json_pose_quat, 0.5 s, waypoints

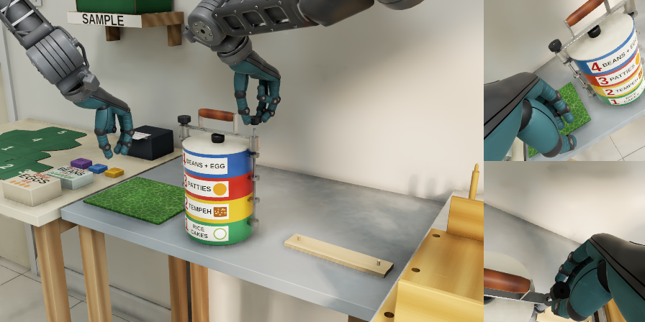R 63 -88 1037, 0 0 -100, 94 -33 0, 22, tips 14 27 125, 24 64 126, 6 64 125, -10 42 60. L -100 140 972, 0 0 -100, -100 0 0, 16, tips 15 -31 124, 24 -62 125, 6 -62 125, -10 -40 66. Base. Camera -814 -603 1294, 80 50 -33, 53 -85 0
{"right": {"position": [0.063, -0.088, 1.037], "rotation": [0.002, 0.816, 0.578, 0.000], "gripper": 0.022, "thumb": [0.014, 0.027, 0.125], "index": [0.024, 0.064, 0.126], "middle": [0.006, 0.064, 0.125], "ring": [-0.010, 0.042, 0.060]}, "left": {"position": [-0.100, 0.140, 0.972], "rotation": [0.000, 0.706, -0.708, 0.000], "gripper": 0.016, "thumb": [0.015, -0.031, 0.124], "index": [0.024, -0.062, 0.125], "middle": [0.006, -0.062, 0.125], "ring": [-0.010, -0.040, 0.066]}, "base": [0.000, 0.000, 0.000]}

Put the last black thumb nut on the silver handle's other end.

{"right": {"position": [0.063, -0.088, 1.019], "rotation": [0.002, 0.815, 0.579, 0.002], "gripper": 0.008, "thumb": [0.015, 0.034, 0.123], "index": [0.023, 0.059, 0.125], "middle": [0.006, 0.062, 0.124], "ring": [-0.010, 0.041, 0.061]}, "left": {"position": [-0.099, 0.139, 0.971], "rotation": [0.000, 0.705, -0.709, -0.001], "gripper": 0.017, "thumb": [0.015, -0.031, 0.125], "index": [0.025, -0.062, 0.125]}}
